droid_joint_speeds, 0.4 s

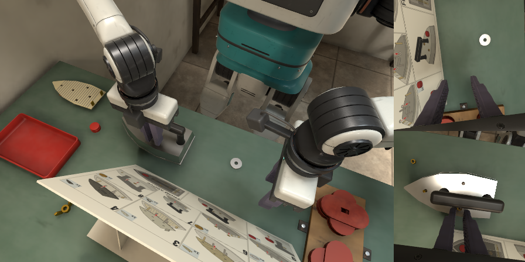R joints 102 26 -108 93 -77 78 -124, 468 -104 73, -4 0 -100, -13 99 0, 15. L joints 100 43 -97 103 -83 88 -23, 458 187 114, 0 -1 -100, -99 -14 0, 46. Torso joints 316. Base. Camera 666 118 580, -46 -24 -86, -52 85 4

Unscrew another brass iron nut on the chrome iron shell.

[0.00, 0.02, -0.02, 0.01, 0.01, -0.04, 0.52, 0.88, 0.00, 0.00, 0.00, 0.00, 0.00, 0.00, 0.00, 0.64, 0.000, 0.000, 0.000, 0.000]
